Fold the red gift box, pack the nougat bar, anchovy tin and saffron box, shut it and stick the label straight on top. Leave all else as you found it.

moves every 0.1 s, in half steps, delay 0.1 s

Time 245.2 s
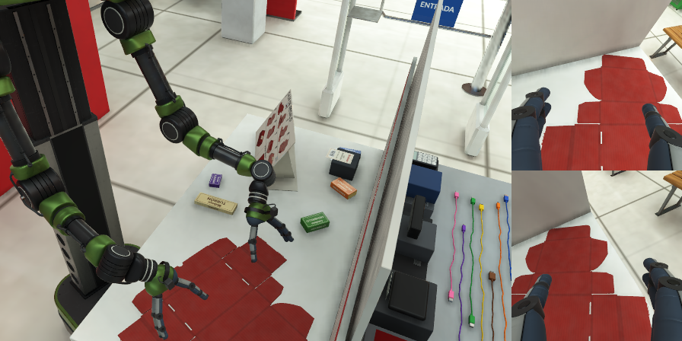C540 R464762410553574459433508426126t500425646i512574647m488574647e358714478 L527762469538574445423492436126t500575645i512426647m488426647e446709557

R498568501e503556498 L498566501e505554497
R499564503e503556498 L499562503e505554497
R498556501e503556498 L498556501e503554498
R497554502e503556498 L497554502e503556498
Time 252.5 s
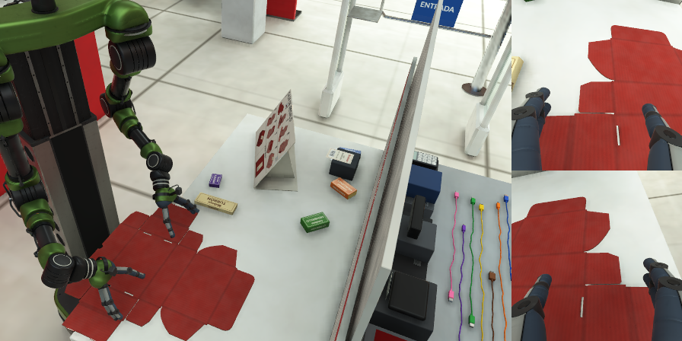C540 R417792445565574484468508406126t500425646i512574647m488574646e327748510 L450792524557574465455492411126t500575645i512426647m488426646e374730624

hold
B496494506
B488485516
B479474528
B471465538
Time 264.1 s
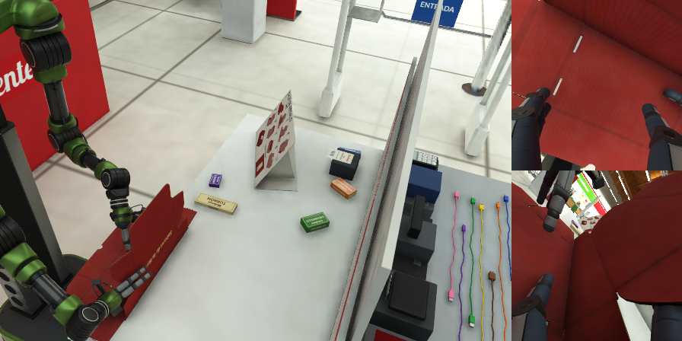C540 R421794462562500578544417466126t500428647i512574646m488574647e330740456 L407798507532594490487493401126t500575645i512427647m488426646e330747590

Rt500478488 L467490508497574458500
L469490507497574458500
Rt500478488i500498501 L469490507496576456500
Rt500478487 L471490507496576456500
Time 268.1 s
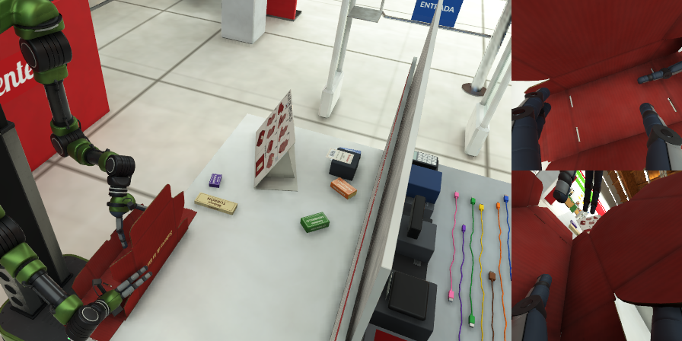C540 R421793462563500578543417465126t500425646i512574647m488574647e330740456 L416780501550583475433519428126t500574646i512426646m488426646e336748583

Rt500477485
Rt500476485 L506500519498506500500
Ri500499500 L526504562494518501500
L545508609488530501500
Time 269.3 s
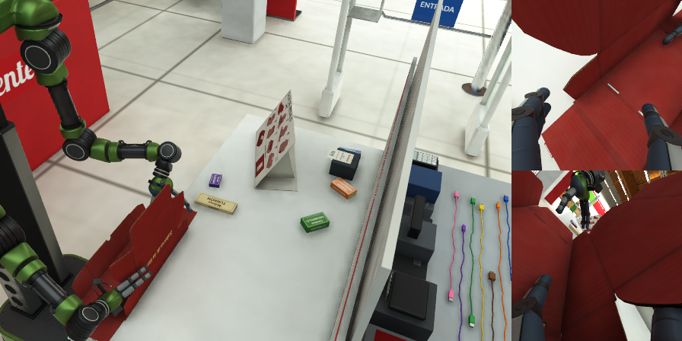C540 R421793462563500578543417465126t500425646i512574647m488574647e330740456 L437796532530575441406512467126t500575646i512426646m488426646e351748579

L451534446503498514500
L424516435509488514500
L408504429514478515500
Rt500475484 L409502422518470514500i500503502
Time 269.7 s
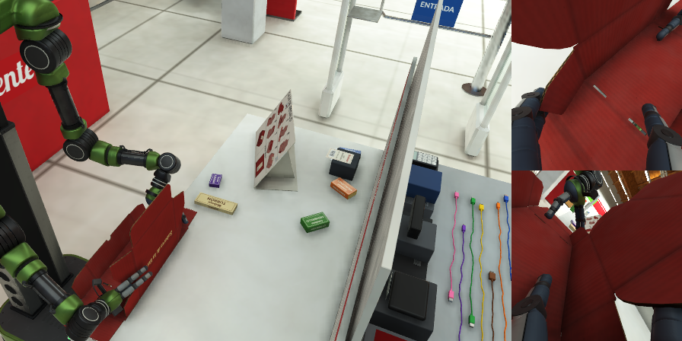C540 R421793462563500578543417465126t500425646i512574647m488574647e330740456 L428800523527579445407506464126t500575646i512424645m488426646e346748578

L417500412521466510500i500504502
L433502404520468506500
L455502400515472501500
L477500399506476501500i500503502
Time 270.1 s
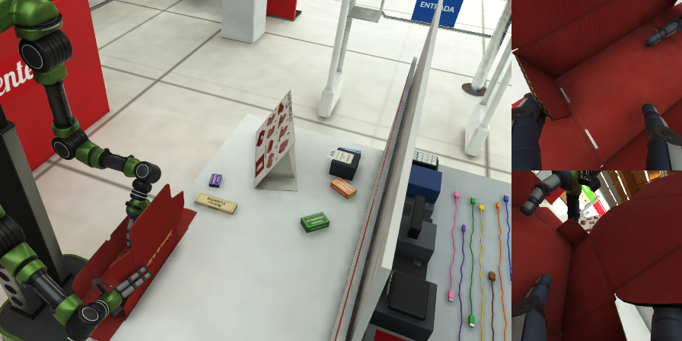C540 R421793462563500578543417465126t500425646i512574647m488574647e330740456 L417801509532586460415507448126t500575646i512424646m488426646e339749581

Ri500499500 L501498405502480500500i500504502
L513498423500486500500i500505502
L515498449498492500500
Rt500474484
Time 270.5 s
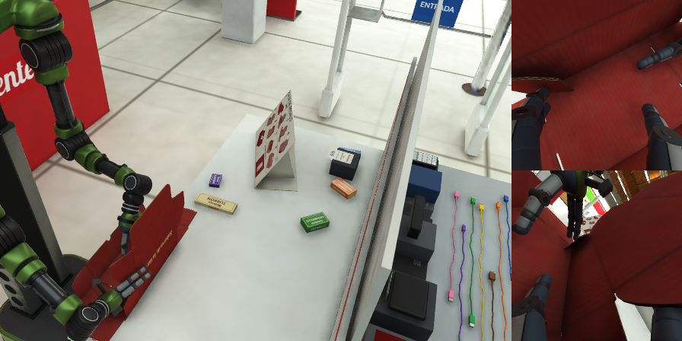C540 R421793462562500578543417465126t500425646i512573647m488574647e330740456 L418801496535587464420508440126t500575646i512427647m488426646e343748578

hold
L499484504501496504500
Ri500501500 L496446517505486513500i500501500
Rt500475484 L489408533507474523500i500500499
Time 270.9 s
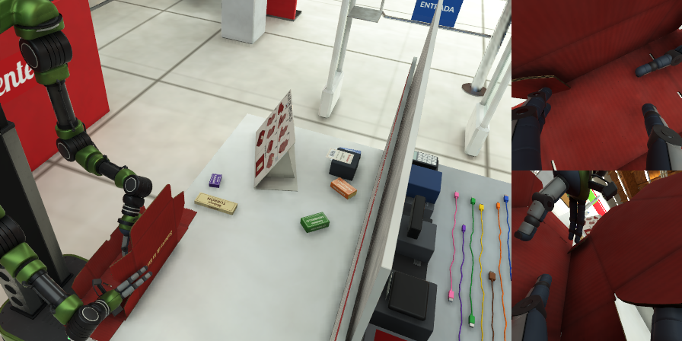C540 R421793462562500578543417465126t500425646i512573647m488574647e330740456 L418799496534587465422506438126t500575646i512429648m488426646e344748577

Rt500476484 L480390548511464528500i500498499
L466400565511456528500
Rt500476485 L441432591512450524500i500497499
Ri500499501 L418466611510444518500
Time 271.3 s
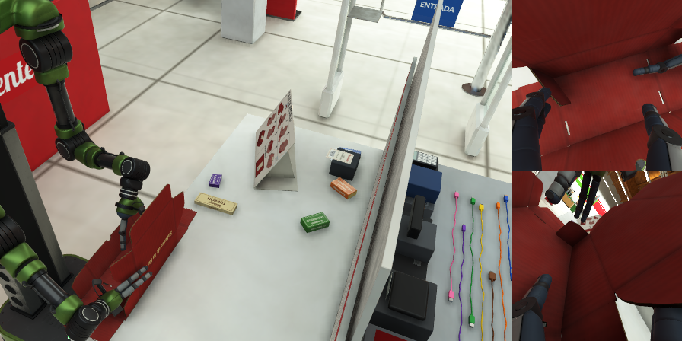C540 R421793462562500578543417465126t500426645i512575646m488574647e330740456 L414783505527593477436500423126t500575646i512427647m488426646e340749580

Ri500498501 L403492623509444512500
L394506622507450505500
L388520613502464498500
L398526593496478493500
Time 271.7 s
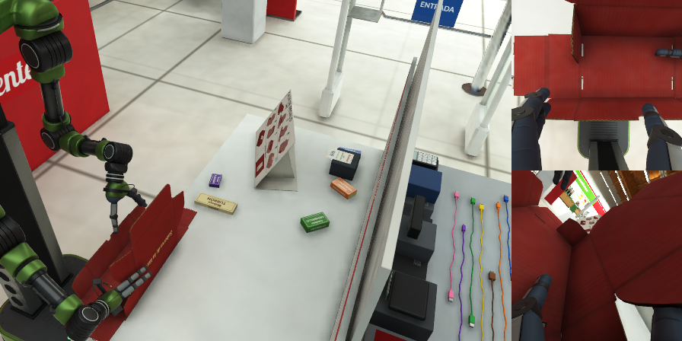C540 R421793462563500578543417465126t500425645i512575647m488574647e330740456 L398783524528595488460500408126t500575646i512426646m488426646e319745594

Ri500498501 L430522561496490493500
L464512531
R494516501494500499500
Ri500498500
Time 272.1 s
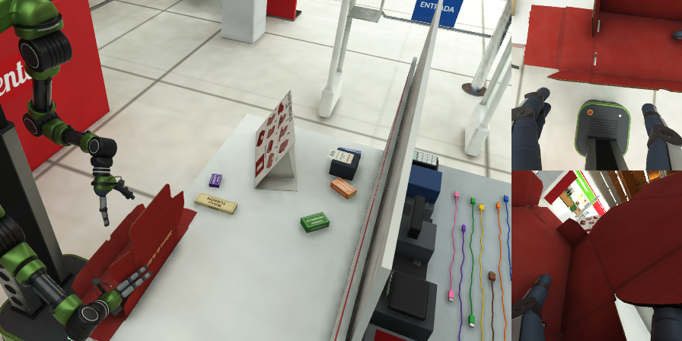C540 R421793462563499578543416465126t500425645i512574647m488574647e330740456 L389786532532594488464500407126t500575646i512426646m488426646e306739602

hold
Rt500477487i500498500
hold
Rt500477487
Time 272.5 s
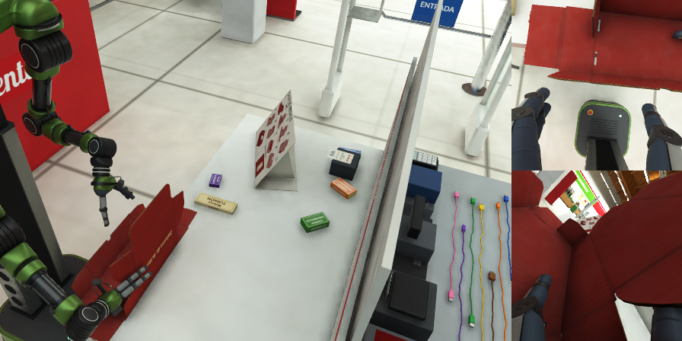C540 R421793462562500578543416465126t500426646i512573647m488574647e330740456 L389786532532594488464500407126t500575646i512426646m488426646e306739602

L500502500
Ri500500501
Ri500501500
hold
Rt500476485
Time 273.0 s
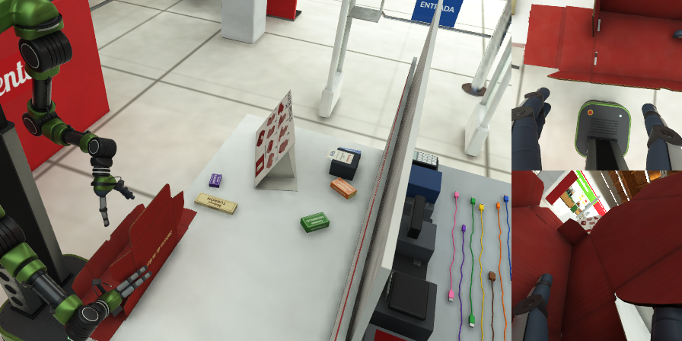C540 R421793462562500578543416466126t500426647i512574647m488574647e330740456 L389786532532594488464500407126t500575646i512426646m488426646e306739602

hold
L500502500
R496514501t500475485 L505530497499502496500
L511568493498502492500
L516602490498502490500
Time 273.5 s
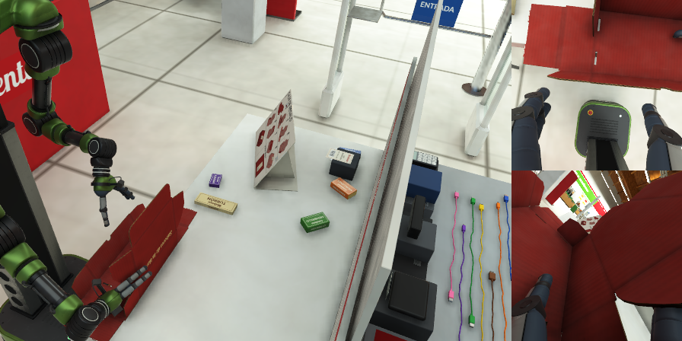C540 R421793462562500578543416466126t500426646i512574646m488574647e330740456 L389788532532594487464500407126t500575646i512426646m488426646e306739602

Rt500475484 L520616489498504490500
Rt500476485 L530590487505518493500
Rt500477485 L541552482514538499500
Ri500499501 L549510472524554507500
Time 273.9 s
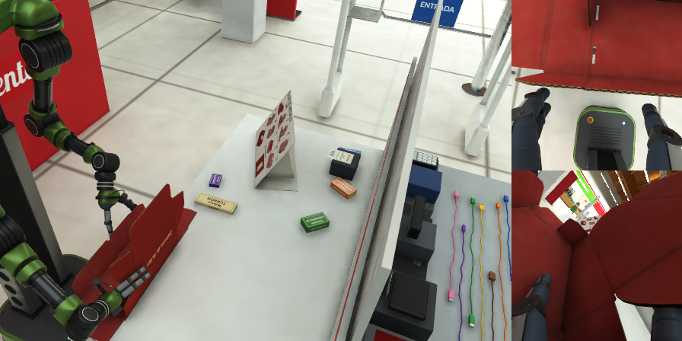C540 R421793462562500578543416466126t500425646i512574646m488574647e330740456 L393804530536592486459502409126t500575646i512426646m488426646e310741599

Rt500477486 L550486458529562518500
L537474438528556524500
L523472419525546527500i500501501
L500478410518528525500i500502501
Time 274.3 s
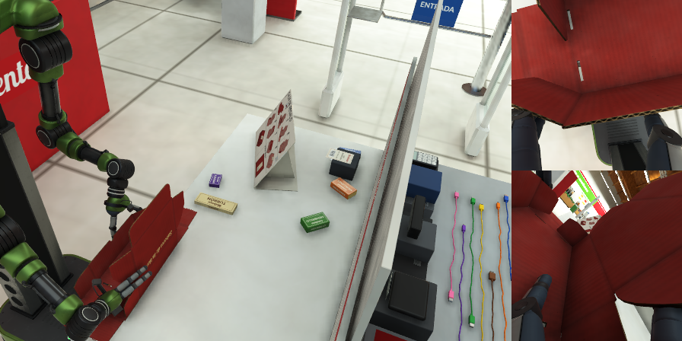C540 R421793462562499578543416465126t500425645i512575647m488574647e330740456 L400803523524596490433509426126t500575646i512425646m488426646e329747588

Ri500498501 L483484405513510520500
Ri500497501 L469494411505492515500
L465498416500478508500
L470502439497478505500
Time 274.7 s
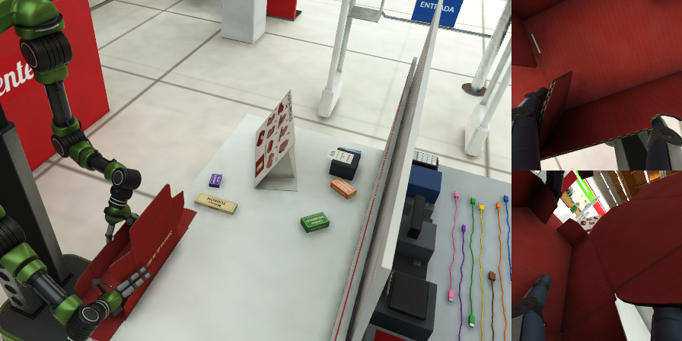C540 R421793462562500578543417465126t500425645i512574647m488574647e330740456 L397801509514599495428506431126t500575646i512426647m488424645e339749581

Ri500498500 Lm500502502
Lm500502502
hold
Rt500477486 Lt500500499m500503501
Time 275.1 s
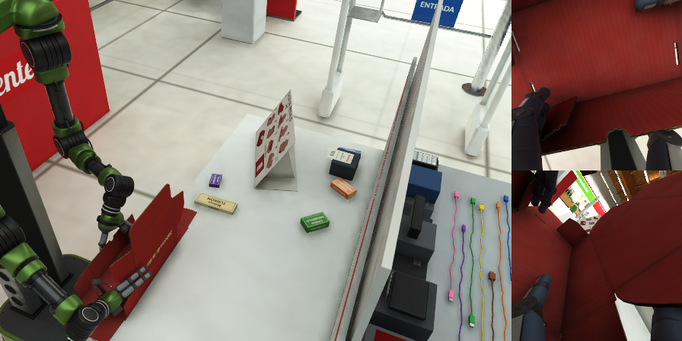C540 R421793462562500578543417465126t500425645i512573647m488574647e330740456 L395801503513599495434505425126t500575646i512426647m488425647e339749581

hold
hold
Ri500500501 L510458508502500500500t500493500i500507500m500506499
L520416518t500487500i500512500m500511499
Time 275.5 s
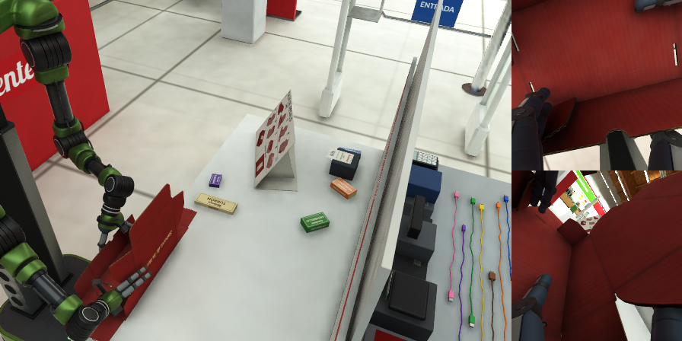C540 R421793462562500578543417465126t500426645i512573646m488574647e330740456 L395801503513599494434504425126t500575645i512427647m488428647e339749581

Rt500477487 L531392538497500497500i500511500m500504500
L537396563494496493500t500488500i500511499m500493499
Rt500478488 L543422599487490489500t500488500i500511499
L546448631482484484500t500487501i500511500
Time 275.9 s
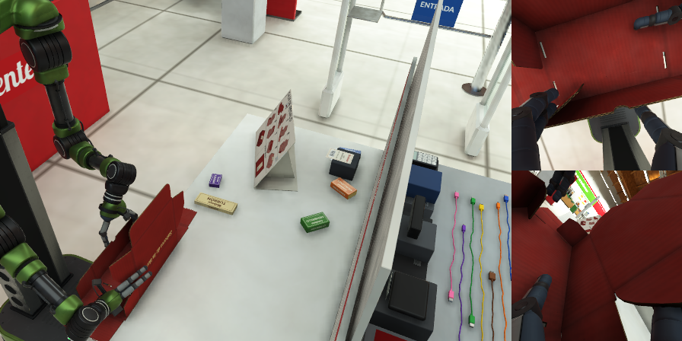C540 R421793462562499578543417465126t500425645i512575647m488574647e330740456 L399786509515599493434504425108t500561645i512441647m488430647e338748582

Rt500479488i500498500 L549468651477482481500t500488500i500512500
L550480659476480477500t500488500i500513500
L550496659476484475500t500489500i500512500
L548516659478488474500t500498500i500501500m500502501
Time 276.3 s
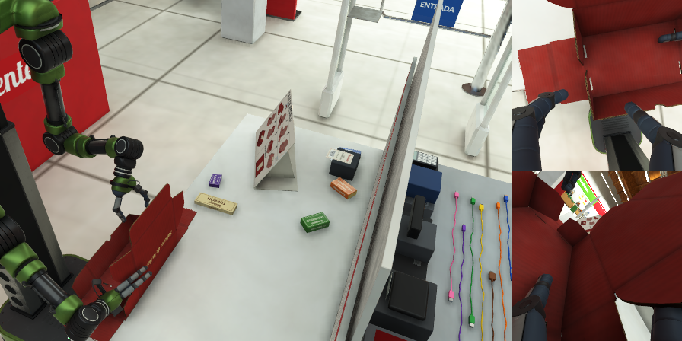C540 R421793462562500578543417466126t500426646i512574647m488574647e330740456 L408780532526595482442500419088t500546646i512456646m488426646e323747585

L548538655478494474500t500491499i500507500m500513503
Rt500477487 L545554654480500474500t500497500i500503500m500504500
L541570643479500472500t500495500i500505500m500510499
L534584630481500469500i500503500m500508498
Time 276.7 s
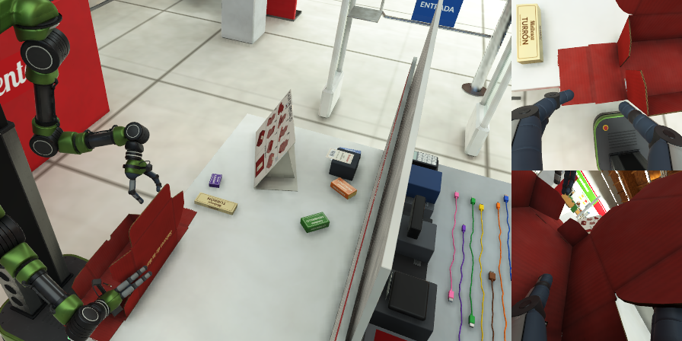C540 R421793462562500578543417466126t500426646i512573646m488574647e330740456 L416786556539587471444497417074t500539645i512461647m488434648e319746576

Rt500477486 L520602606481498463500m500510499
L508612582483496461500t500499500m500511500
Ri500500501 L499588551487496468500m500512500
Rt500476486 L496554528m500512500
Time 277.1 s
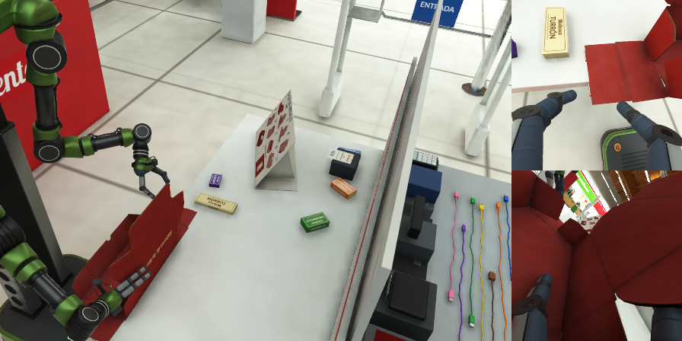C540 R421793462562500578543417466126t500426646i512573646m488574647e330740456 L419801572554575462444498417066t500537646i512464647m488446647e323746570

Rt500476485 Lm500512500
Rt500476485 Lm500512500
Rt500476485 Lt500492499i500506499m500504500
Lt500483496i500513498m500509499
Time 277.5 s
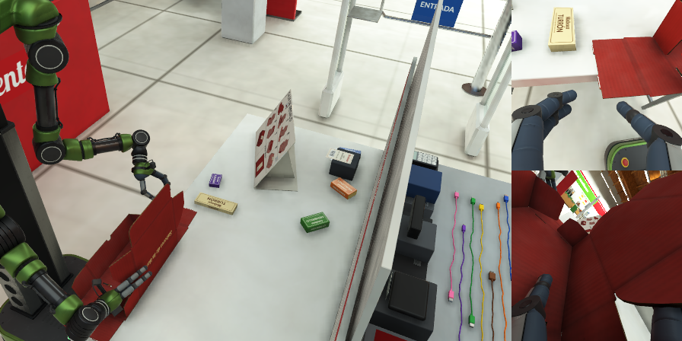C540 R421793462562500578543417465126t500426646i512575647m488574647e330740456 L419805574559571461445500417059t500537646i512464647m488460647e323746570

Ri500498500 L498518500497500495500t500499500i500501500m500501500
L498550500491500486500t500506501i500496501m500503500
L508566498485498477500t500511502
Rt500476485 L528556489484494475500
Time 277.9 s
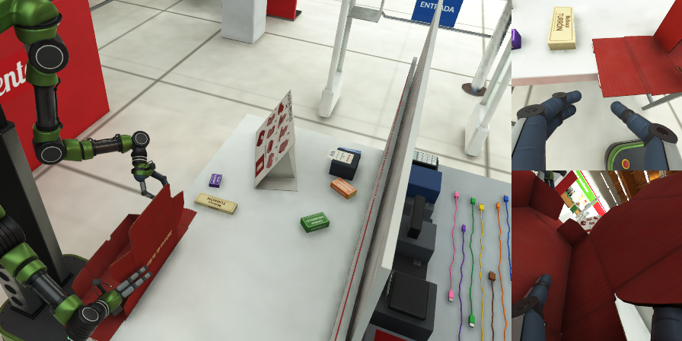C540 R421793462562500578543417465126t500425646i512573647m488574647e330740456 L419809574562567459445500417051t500533645i512467646m488463646e324747570

L539516483485494481500i500498500
L538468479486498493500
Rt500475485 L525426476485504505500
L516398472483508514500
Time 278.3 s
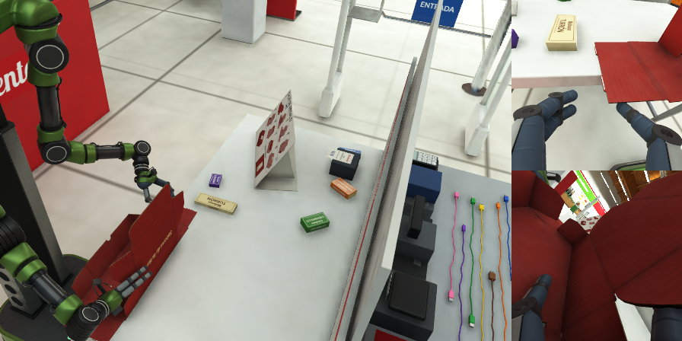C540 R421793462562500578543417465126t500426645i512574646m488574647e330740456 L425811572568558455446498416056t500537645i512464647m488464646e327747572

L507386459482512519500
L500384447480516521500
Rt500476486 L496392429481518523500
Rt500477487 L495404415481520525500
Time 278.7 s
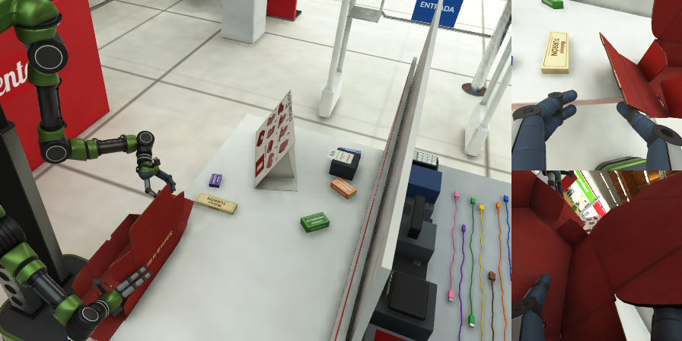C540 R421793462562499578543416465126t500425645i512573647m488574647e330740456 L426794565559559445442484420057t500537645i512464647m488464646e327747573

Ri500500501 L496420400483522524500
L496436390483524524500
L496454384485522524500
L496470384489518525500
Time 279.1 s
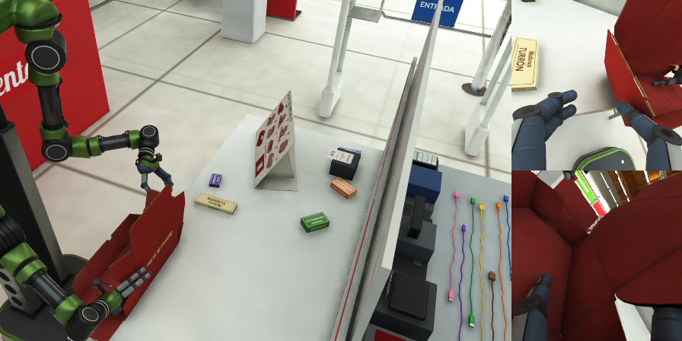C540 R421793462562500578543417465126t500425646i512575647m488574647e330740455 L425781549544561434436469429056t500537645i512464647m488464646e329748577

L499488387497510523500
Ri500498500 L501504395505502521500
L504522409514492517500
R494516501491502498500t500476485 L508536424523484511500
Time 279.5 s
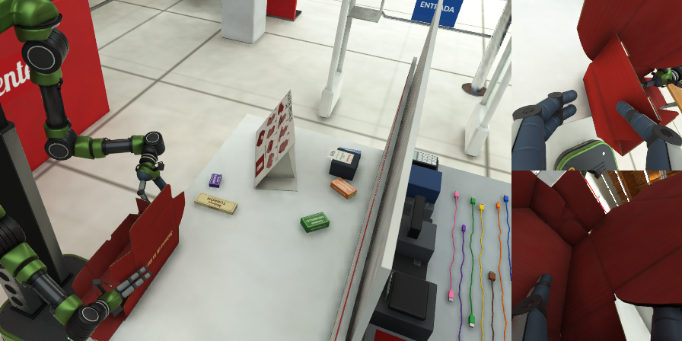C540 R421793462562500578543417465126t500425646i512574647m488574647e330740455 L425780532532565432437461433056t500537645i512464647m488464646e332748580

Ri500499500 L509542441526482504500
L511542457524482499500
R494514501 L512538471523482493500
L514538480524480486500
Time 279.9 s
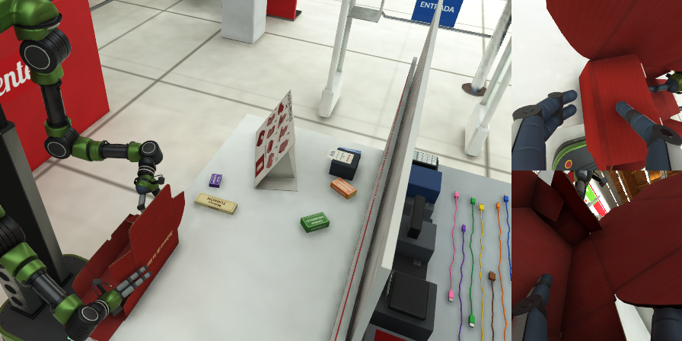C540 R421793462562500578543416466126t500426646i512574646m488574647e330740456 L426786523536575444445468423056t500536645i512464647m488464646e331748581

Rt500476485 L513532487522482487500t500501501
Rt500477485 L508524492516486490500
Rt500477486 L505518497
R496514501
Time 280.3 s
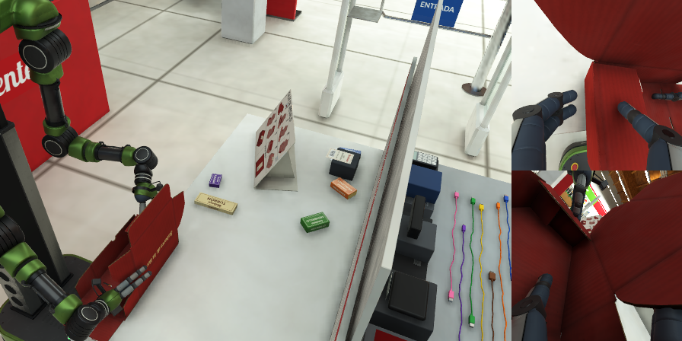C540 R421793462563500578542416466126t500426646i512574646m488574647e330740456 L428789521544577454450478416059t500539646i512464647m488464646e329748583

Lt500497500
Rt500477486
L504512499503498495500t500495500i500504500m500504500
Ri500500501 L514522489502496483500m500505500
Rt500476486 L525534476502492471500t500495500i500504500
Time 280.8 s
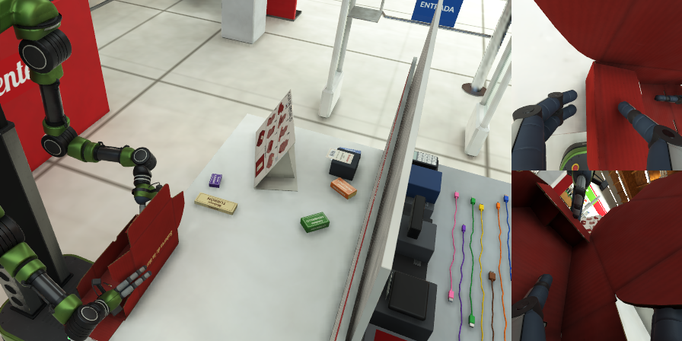C540 R421793462563500578542416466126t500426645i512574646m488574647e329740456 L428789521545577455451479416057t500539645i512465647m488465646e328748583

Ri500499501 L533546466503488460500
L535556465504486456500
Ri500497501 L529566473505490466500t500495501
L520574481505494478500t500496501i500502500m500502500
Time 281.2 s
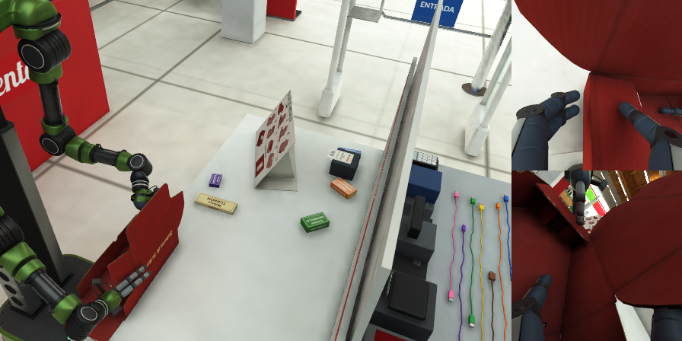C540 R421793462563499578541415466126t500425645i512575647m488574647e330740456 L432790516562564454451485414057t500542644i512468647m488468646e327747585

R506504499500500500500 L506504499500500500500t500488500i500508499m500507499
L506504499502500502500t500489501i500506499m500506499
Rt500477487 Lt500491501i500500499m500499500
Lt500495501i500492501m500492501
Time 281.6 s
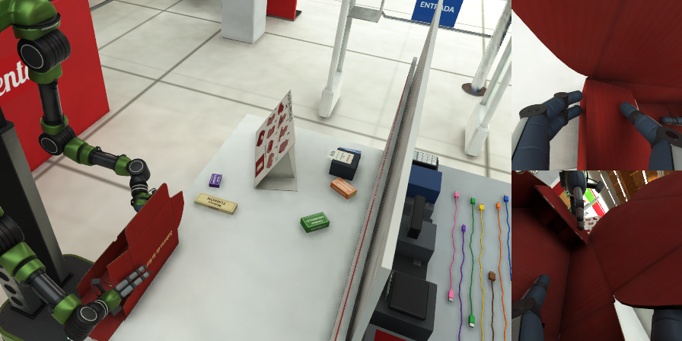C540 R421792462563498578541416464126t500422644i512573647m488574647e330740456 L433791514563560450451481415050t500540645i512474646m488473646e326748584

Rt500481489 Lt500497501i500491501m500491501
Rt500483489
Rt500484490 Lm500497500
Rt500485490 Lt500496500i500498500
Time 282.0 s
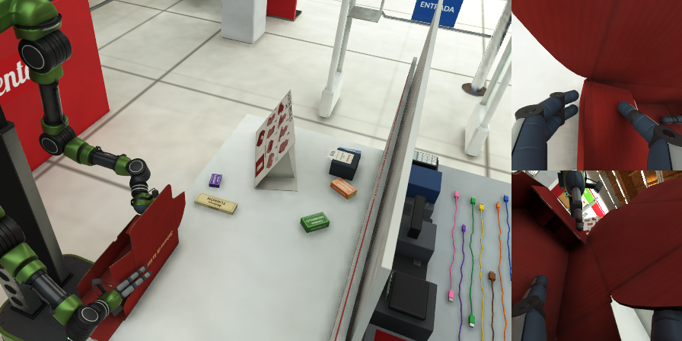C540 R421792462563498578541416464126t500420644i512573647m488574647e330740455 L433790514564560451451483415058t500540645i512465647m488464647e326747585

Rt500485491 Lt500495500
Rt500486491i500500499
R496514501492502500500t500487492 L505504503t500494500
R494520501486502501500 L505500503
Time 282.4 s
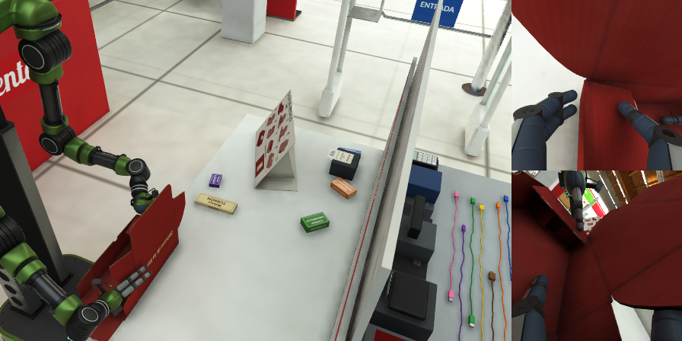C540 R421792462562498578542416465126t500421644i512573647m488574647e330740456 L433790514564560452451484415059t500540645i512464647m488464647e326747585

R492520502t500487492 L505496503t500493500
R494518499487502499500t500486492 L504492501
R496516499i500499501 L502494502
L502496502
